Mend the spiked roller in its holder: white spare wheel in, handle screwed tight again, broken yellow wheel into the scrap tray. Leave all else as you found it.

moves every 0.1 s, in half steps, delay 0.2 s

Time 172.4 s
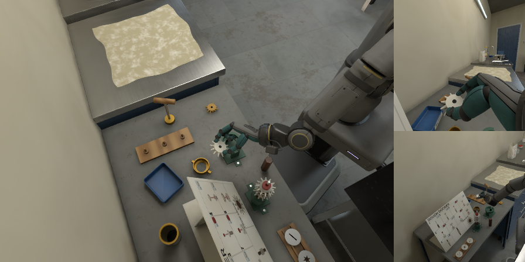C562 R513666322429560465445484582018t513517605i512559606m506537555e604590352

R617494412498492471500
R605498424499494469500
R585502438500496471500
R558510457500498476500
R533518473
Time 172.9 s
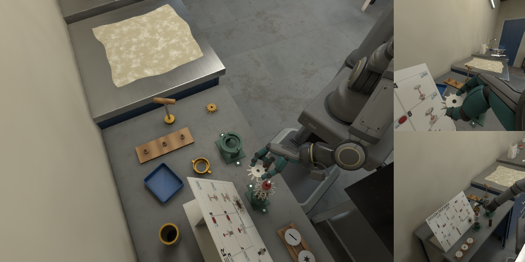C562 R537664304443572462440495580018t513517605i512559606m506537555e613587356

R514520489t500508498i501493498m500500499
R504516495t501506499i501494499m499500500
Rm500500501
Rt500506499m500500502
hold
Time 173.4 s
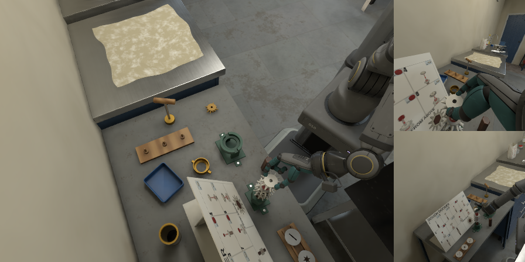C562 R543667299449577462439500580019t513517605i513559606m505537555e613587354

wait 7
R497500501
hold
hold
R496500503
hold
R498500504
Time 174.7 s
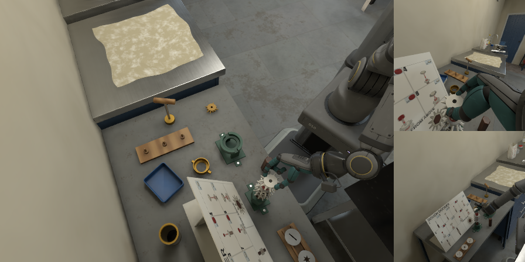C562 R543668299449577461439500580019t513517605i513559606m506537556e613587354

R498502504
hold
R497506501
R497506501
R498508499
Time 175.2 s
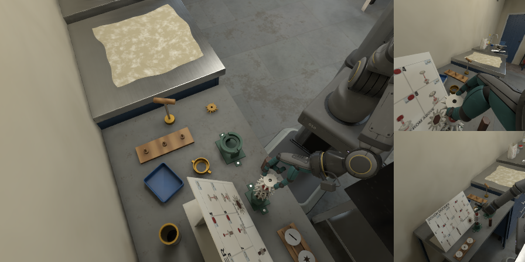C562 R543668300449577461439500580019t513517605i513559606m506537556e613587354

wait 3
R499500502
hold
Rt501506499m500500501
R497502501
R498514499
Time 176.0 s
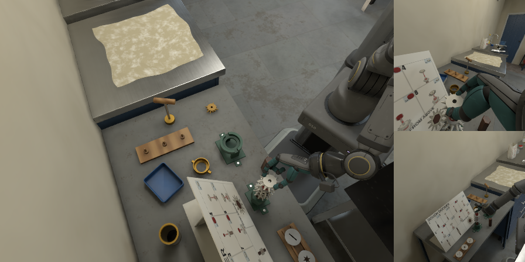C562 R543669300449577461439500580019t513517605i513559606m506537556e613588353

R498526499
R500534500
R499532502t501505499i500495499
R499522502500502500500t500502500i500498500
Rt500499500i500501500
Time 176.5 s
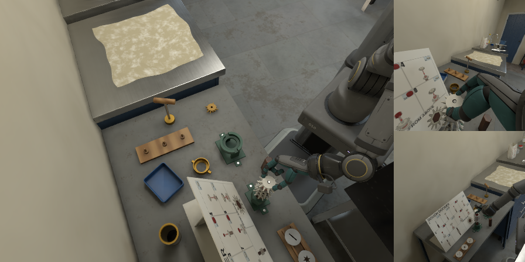C562 R543673299449577462440500580019t513517605i513559606m506537557e612588351

Rt500499500
Rt500498500i500502500
Rt500497500i500503500
Rt500495500i500507500m500500501
Rm500500503
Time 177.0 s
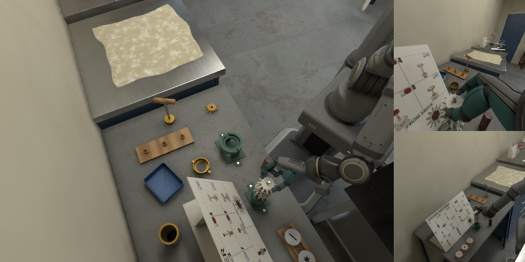C562 R543675300449577462440500580021t513515605i512561606m506537557e611589349

Rt499498500m500499504
hold
Rm500500502
Rt500501500
Re488500507
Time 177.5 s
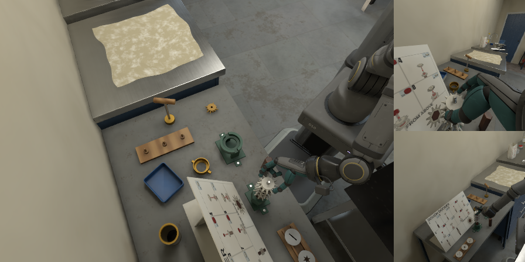C562 R543675300449577462440500580029t513511605i512568606m506536561e611589349

hold
R497492501t500504500i500496500e483498516
R497472501500496500500i500495499
R498456504503488499500t500501500i500499500
R501458512508476497500t500501500i500499500
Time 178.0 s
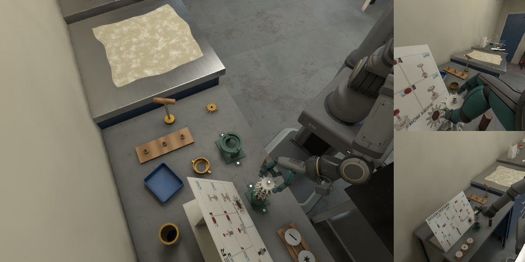C562 R543675300449577462440500580026t513513605i512566606m506537562e609589351

R503470517512466494500t500501500
R500480522516456494500
R500484522518450495500
R502484523521444497500
R502484523524438500500
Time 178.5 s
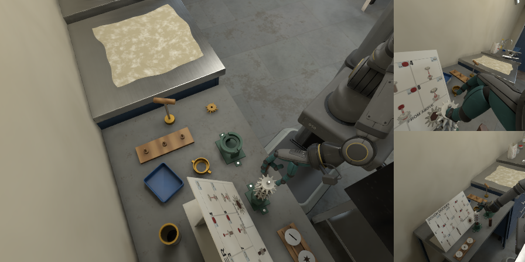C562 R544668302459581458425496566023t513515605i513564606m506537562e614586360

R502484523527432504500
R502484523530430507500
R503484521532426511500
R503484521533426514500
R503488521535424519500
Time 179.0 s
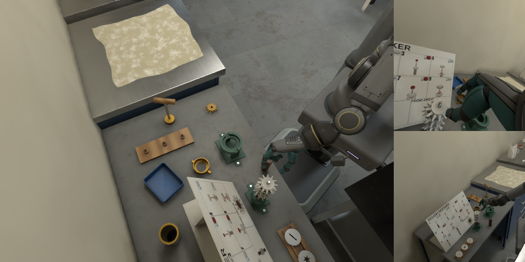C562 R545665307478589459404486523023t513515605i513564606m506537562e623585371

R505494522537422520500
R506510525539422521500
R507528528541424517500e506500492
R507552532541426511500
R510576536542428504500
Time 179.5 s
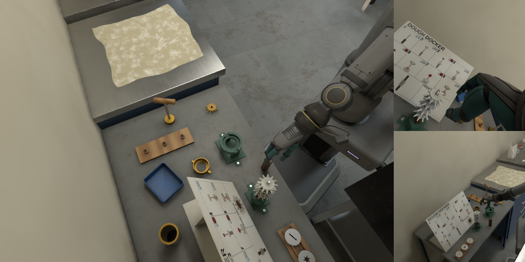C562 R547664312484595474410475464023t513515605i513564606m506537562e629586377

R510598540538430494500
R510612545533434487500
R508612544526440483500
R507598537518446484500
R505572527510452489500
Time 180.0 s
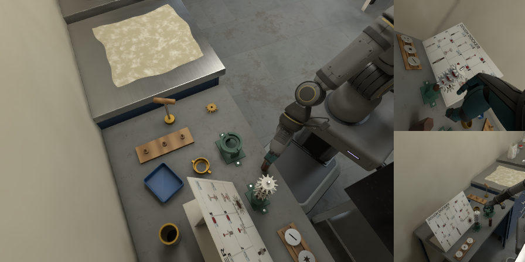C562 R549682321493600495441492419023t513515605i513564606m506537562e621585371

R504548520505460494500
R504526511502474496500
R500512504501486498500
R499504502
hold
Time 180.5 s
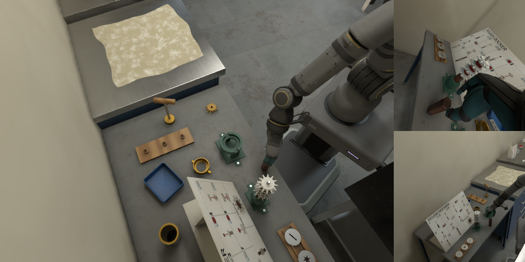C562 R551695326500600500467500405023t513515605i513564606m506537562e605587364

hold
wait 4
R504522497
R506542496
R506554496
R503548499t500503500i500496500
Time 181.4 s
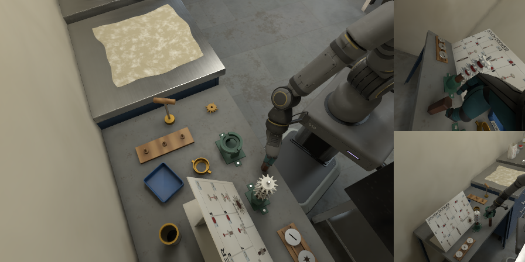C562 R551696326500600500469500405023t513515605i513564606m506537562e604588363

R502532501t500506500i500494500
R500516500i500493500
Rt500505500i500493500
Rt500505500i500493500
Rt500505500i501493500
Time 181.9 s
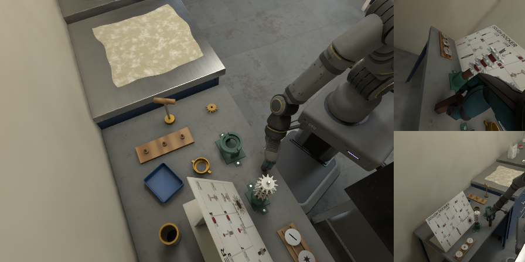C562 R552704326500600501469501405016t513519605i513558606m506537562e597591360

Rt500504499i501495499
Rt501510497i502489496m500500498
Rt501516495i502484494m500500497
Rt501518495i502484494
Rt502519494i503483494m500500497
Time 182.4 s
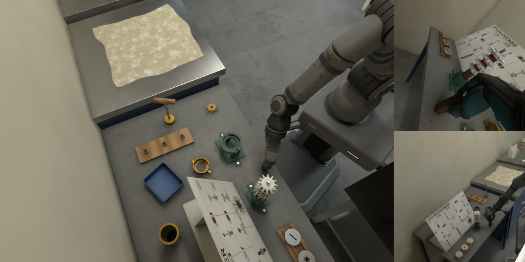C562 R552704326500600501469500405011t513521605i513554606m506537561e597591360

R498488499
R499468497m500500497
R495438491500496500500
R492410480500492500500
R488386470500488500500t501517495m500500498
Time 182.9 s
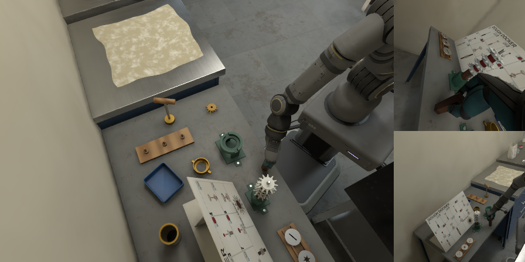C562 R551703325500600500469500405010t513522605i513553606m506537557e598590360

R484368464500484500500
R483360461500484500500
R483356461501484498500t502517495m500501498
R483356457501484498500
R482356454501484498500
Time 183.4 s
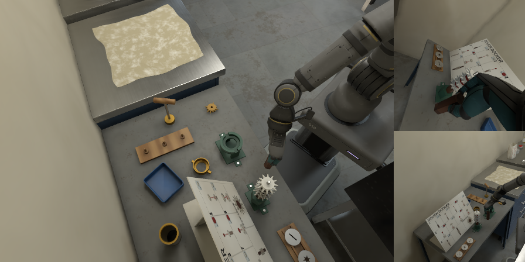C562 R549679319499600500477500403010t513522605i513553606m506537554e611586366

R477376441500482500500
R469410421500482500500
R464450412498486499500
R468482418498490499500
R477504441498494499500
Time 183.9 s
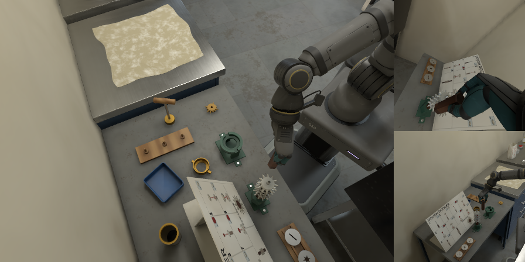C562 R545652308500600501489501401011t513522605i513553606m506538553e613585366

R487518467
R493520486500498500500
R496514494
hold
R498502499
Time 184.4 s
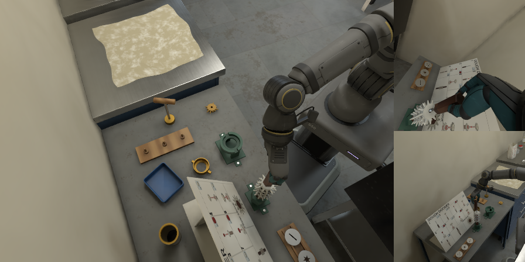C562 R541652297500600501494501400011t513522605i513553606m506538553e605588360

hold
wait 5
R501500503
R505500504
R507502508
R509502509
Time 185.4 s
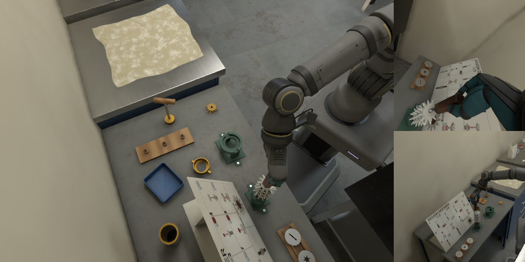C562 R540653296500600501494501400011t513522605i513553606m506538553e605588360

R508502511
R507502508
R503502504
R501504503
R500506500
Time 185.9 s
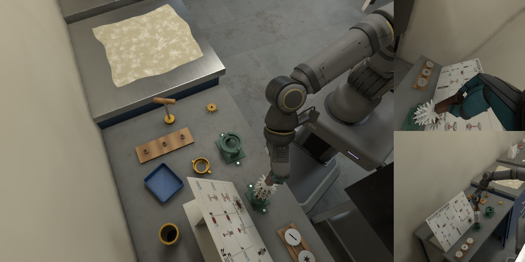C562 R542653298500600501494501400011t513522605i513553606m506538553e607587361

R498506499
R498506499
R498506499
R499508502
R499510502
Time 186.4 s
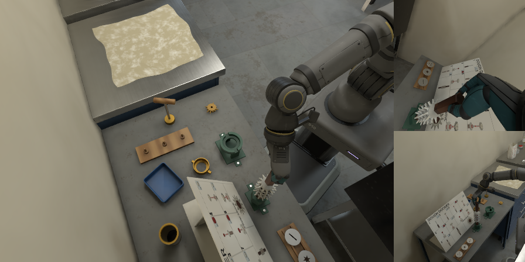C562 R542654298500600501494501400011t513522605i513553606m506538553e607587361

R499512502
hold
R498506499
hold
hold
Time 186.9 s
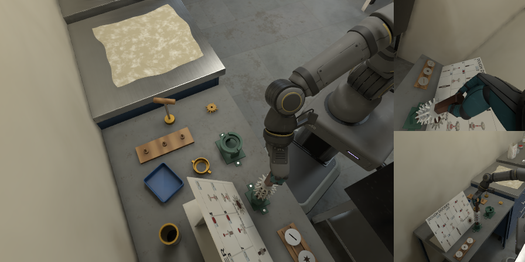C562 R542656298500600500494501400011t513522605i513553606m506538553e606587361

hold
R500502500500544500500
R499502502500590500500
R502502501500612500500
R500502500499610502500
R499502497499600502500t503517495
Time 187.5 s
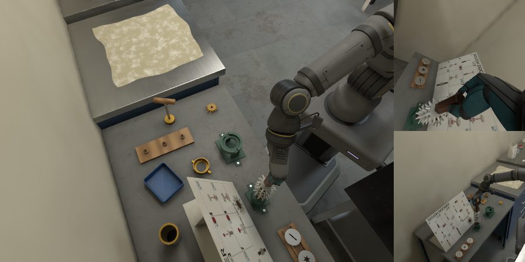C562 R542657298501600501475501403011t513522605i513553606m506538553e610586363

R499502497499596502500
R499502497499594502500
R496502498499596502500
R496502498501608503500
R496502498501626503500
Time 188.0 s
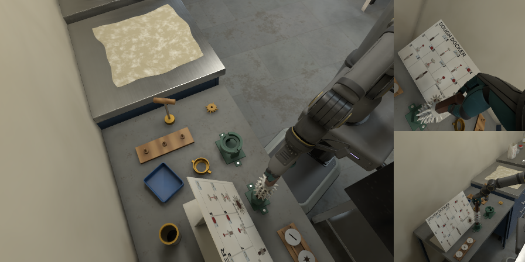C562 R543657299501600501416502446011t513522605i513553606m506538553e617585366

R496500498502640505500
R496500498502648505500
R496500498503650504500
R498502499501650503500
R500502500502650501500
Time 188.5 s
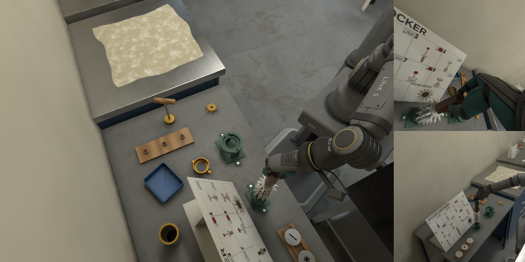C562 R542656298501600500405501531011t513522605i513553606m506538553e610588356

R500502500502650501500
R500502500502634501500
R500502500502608501500i502484494
R500502500503572499500t502508498i501492498
R500502500501538498500t500499500i501500500
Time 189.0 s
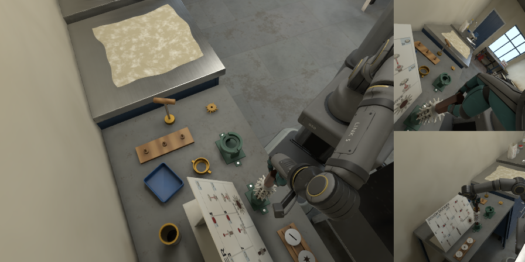C562 R542657298500600500481500598011t513522605i513553606m506538553e596600336

Ri500501500
Rt500499500i500501500
R500500500500502500500t500498500i500502500
Rt500497500i500503500
Rt500493500i500509500m500499504
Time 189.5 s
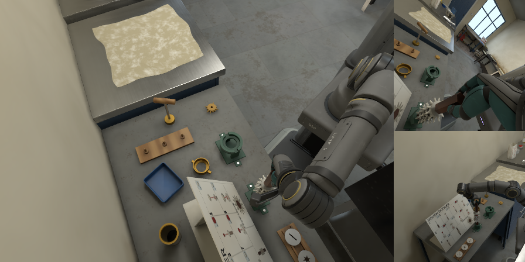C562 R542657298500600501512499599014t513520605i513556606m506538553e591606332

Rt500495500i500507500m500498506
Rt500498500m500499506
R497498501500498500500m499500505
R496496503500464500500i499500500m499500504
R497494505498420499500
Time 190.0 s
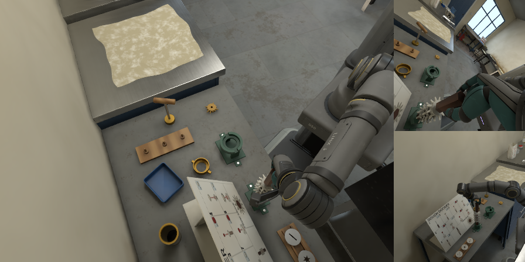C562 R543657298500600501513499599022t513515605i513564606m506536559e591606332

R499494506498382499500
R500496504500366500500
R499498502500360500500
R499498502500358500500
R499498502500358500500
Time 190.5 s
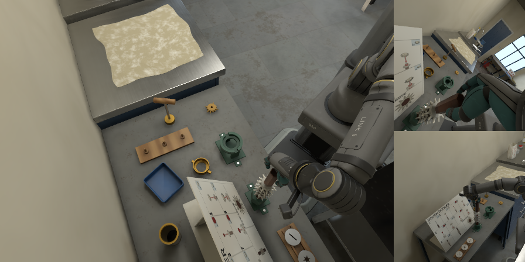C562 R542656299500600500450500586022t513515605i512564606m505536562e599597340

R501498503499360502500
R502498501499362502500
R502500501498364499500
R499498502498374499500
R496498500498388499500
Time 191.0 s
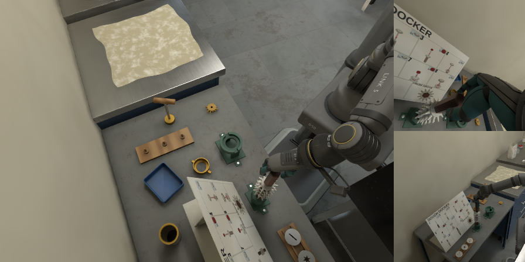C562 R542656299501600501400501502022t513515605i512564606m505536562e613586359

R493496501497400501500
R493498501497406501500
R493496501497406501500
R494496499498404499500
R496496498498392499500
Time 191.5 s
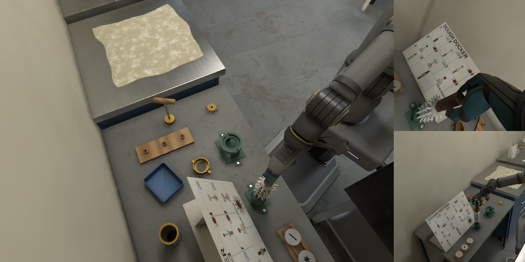C562 R543657299500600502428502430022t513515605i512564606m505536562e617585366

R497498496496376498500
R497498496496364498500
R496498498496360498500
R498498499496358498500
R498500499499360497500t499502500i500495500
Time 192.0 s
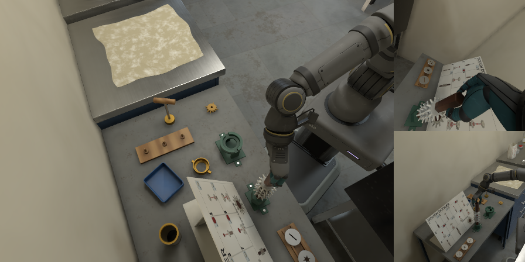C562 R542656299499600502504502400022t513515605i512564606m505536562e607587361

R499500502499378497500t499505500i500492500
R499502502501404498500t500505500i500492500
R499500502501440498500t500505500i500492499
R499500502501474498500t500505500i500492499
R499500502501528498500t500505500
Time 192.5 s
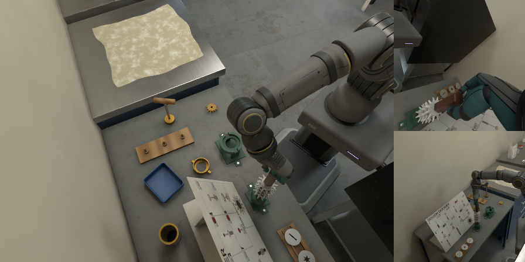C562 R542656299499600500579501439014t513520605i513557606m505536562e589597350

R499500502500578500500t500505498i501493498
R499500502500618500500t501511497i502488496m500500498
R499500502500634500500t503517495i503483494m501500497
R499500502500642500500
R499500502500642500500t503518495m500500497
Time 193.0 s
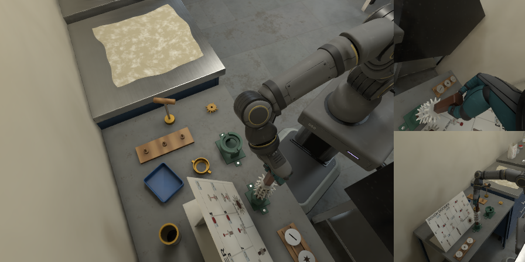C562 R542656299500600501552501414011t512521604i513553605m505536561e592594352

R501500503499636502500
R501500503499626502500m500500497
R499500502499616502500
R500500500499608502500
R499500497499600502500m500500497
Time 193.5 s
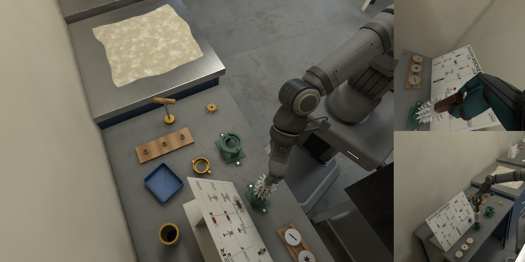C562 R542656299501600502458502409010t512522604i513553605m505536557e611586363

R500500496499598502500
R497500496499600502500
R497500496500606504500
R496498498500616504500t504517495m500501499
R496498498502628505500
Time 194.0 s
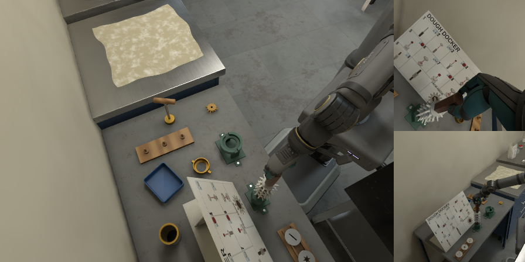C562 R543656299502600500408502460010t512522604i513553605m506536554e617585366

R494498499501638503500
R496500498501642503500
R496500498503644504500
R498500499504644502500
R500500500504644502500
